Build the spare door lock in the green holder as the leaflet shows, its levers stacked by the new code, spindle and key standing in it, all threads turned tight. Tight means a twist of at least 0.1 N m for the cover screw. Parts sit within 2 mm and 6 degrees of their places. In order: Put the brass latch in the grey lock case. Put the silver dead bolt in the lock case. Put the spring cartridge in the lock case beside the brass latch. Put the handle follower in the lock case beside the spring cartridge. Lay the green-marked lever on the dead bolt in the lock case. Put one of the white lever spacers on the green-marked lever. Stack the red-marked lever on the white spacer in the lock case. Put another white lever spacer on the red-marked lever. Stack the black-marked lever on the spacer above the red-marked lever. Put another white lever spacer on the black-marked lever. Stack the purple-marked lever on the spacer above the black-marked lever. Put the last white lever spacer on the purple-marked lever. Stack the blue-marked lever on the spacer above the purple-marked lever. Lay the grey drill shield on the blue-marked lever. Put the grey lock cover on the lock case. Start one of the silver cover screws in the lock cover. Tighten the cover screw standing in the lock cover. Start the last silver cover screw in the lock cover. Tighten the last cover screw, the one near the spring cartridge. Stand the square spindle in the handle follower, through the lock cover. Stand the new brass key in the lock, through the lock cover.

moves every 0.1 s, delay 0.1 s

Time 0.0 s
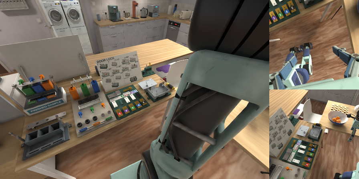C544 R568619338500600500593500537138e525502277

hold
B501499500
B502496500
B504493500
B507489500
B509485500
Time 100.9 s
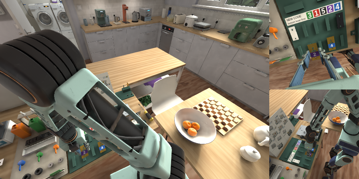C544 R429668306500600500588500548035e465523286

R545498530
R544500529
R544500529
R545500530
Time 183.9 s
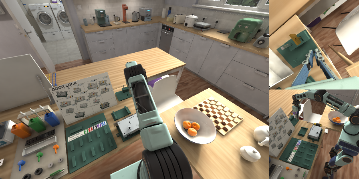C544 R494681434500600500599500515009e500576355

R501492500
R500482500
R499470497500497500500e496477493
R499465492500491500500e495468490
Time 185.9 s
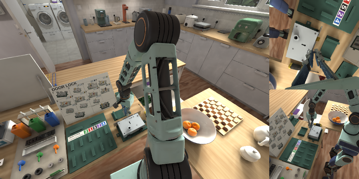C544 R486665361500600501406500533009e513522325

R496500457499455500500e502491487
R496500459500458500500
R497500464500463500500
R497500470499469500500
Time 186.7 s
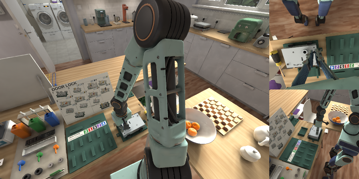C544 R483665333500600501422500438009e514515316

hold
R500501499
hold
hold
R501502500501500500500
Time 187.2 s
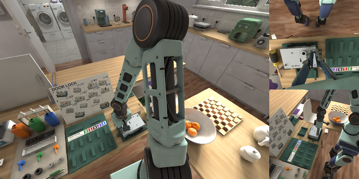C544 R483666332500600500424500435009e513515316

R503503500
R502506500501500499500
R501509500
R500511499
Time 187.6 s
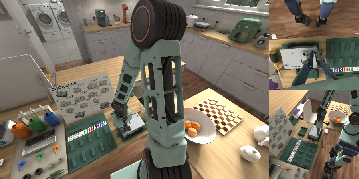C544 R484668332500600501424501435009e511516317

R500510500
R500507500
R500505500
hold
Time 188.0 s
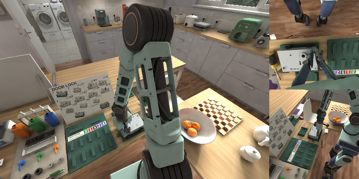C544 R484672332501600501424501435009e507518319

hold
hold
R500500500500523500500
R500500500500546500500
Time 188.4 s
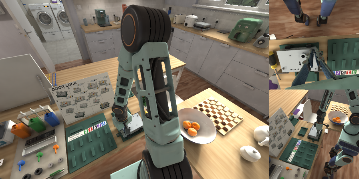C544 R484672332501600501424501435009e506519319

R500500500500555500500
R501500500500555500500
R501500500500555500500
R501500501500554500500
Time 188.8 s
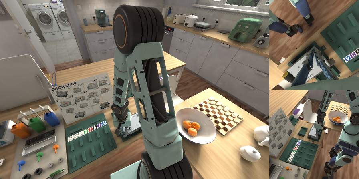C544 R484672332501600501400500505009e501518317

R501500501500555500500
R501500501500554500500
R501500501500555500500
R501500501500555500500
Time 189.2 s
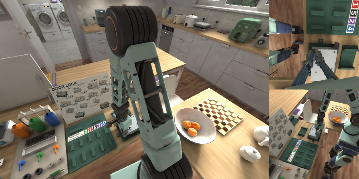C544 R484672332500600501436500577009e497518314

R501500501500554499500
R501500501500554499500
R501500501501556500500e485500491
R501500501501555500500
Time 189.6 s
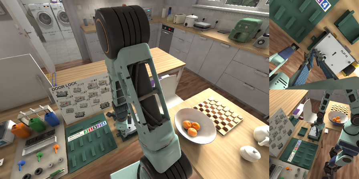C544 R484672332500600500513500599009e493518312

R501500501500555499500
R501500501500555499500
R501500501501555500500
R501500501501554500500
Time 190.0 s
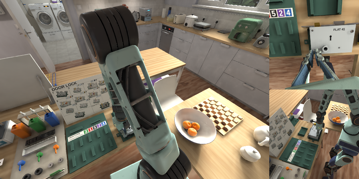C544 R484672332500600500582499557009e487518308

R501500501501555500500
R500500501501555499500
R500500501500554499500
R500500501501554500500
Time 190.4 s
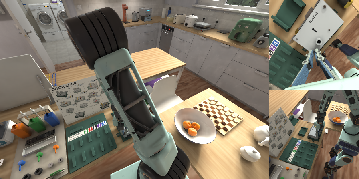C544 R483672332500600501597500478009e481519305

R500500501501555500500
R500499501501555500500
R500499501501554500500
R500499502501555500500e480508486
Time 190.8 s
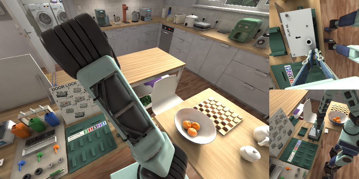C544 R483672332500600500550500413009e474521300

R500499502501555500500
R500499502501555499500
R500499502501554499500
R500499502501555500500
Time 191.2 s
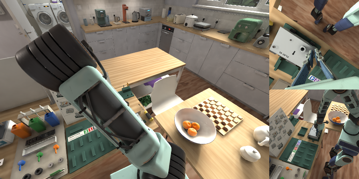C544 R483672332500600500470500405009e466525295

R500499502502556500500
R500499502502552499500e486509487
R500499503501532499500
R500499503501511500510
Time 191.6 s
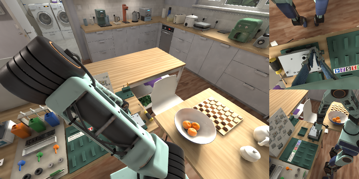C544 R483672332500600500410500456009e460528291

R500499503501502500507
hold
hold
hold
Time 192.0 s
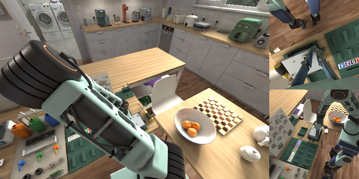C544 R483672333500600501406501466016e460529290

hold
R500500499
hold
hold
R500500500500477500500
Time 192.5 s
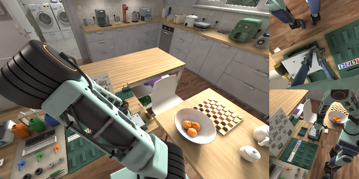C544 R483672333501600501406501466016e460529290

R500500499499453500500
R501500500499446500500e512492509
R500500500500445500500
R500500499500445500500
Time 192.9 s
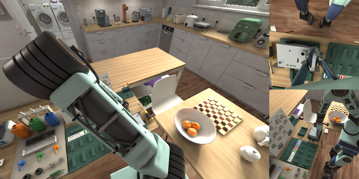C544 R483672332500600501446501416016e464526293

R500499499499445500500
R500499500499445500500e515493510
R500500500500446500500
R500500499500445500500
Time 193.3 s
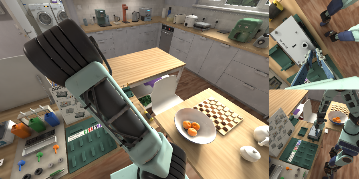C544 R483672332500600501526501403016e470523297

R501500499500445500500
R500500500499445500500
R500500500499445500500e514496510
R500500500500445500500
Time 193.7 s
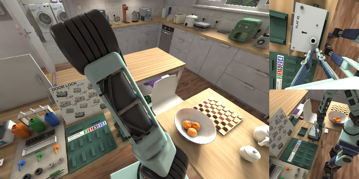C544 R483672332500600501589500454016e478520302

R501500500500446500500
R501500500500446500500
R500500500500446500500
R500500500500445500500
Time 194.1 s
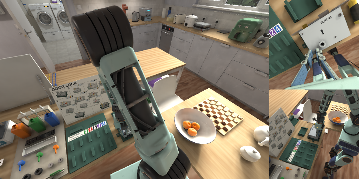C544 R484672332500600501594500534016e485518307

R500500500500445500500
R500500500500446499500
R500500500500445499500
R500500500500445500500
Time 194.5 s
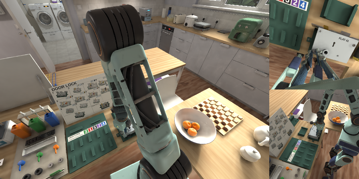C544 R484672332500600501538499593016e490518310

R501500501500446500500
R500500500500445500500
R499500500500446499500e506500504
R500500500500445499500
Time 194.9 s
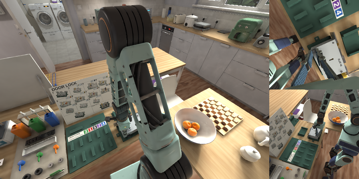C544 R484672332500600501457499590016e495517313

R500500500500446500500
R501500500500446500500e509501505
R501500500500445500500
R499500500500446500500
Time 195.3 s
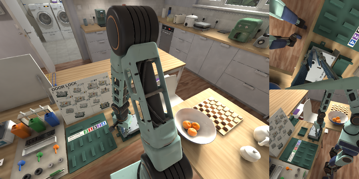C544 R484672332500600501404500529016e498518315

R499500500500446500500
R500500500500446500500e510502507
R500500500500449500500
R500501500500469500500
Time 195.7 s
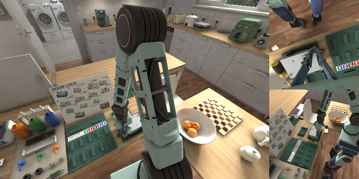C544 R484672332500600501413501450016e503518318

R500502500500490500500
hold
R500500500500500500500
hold
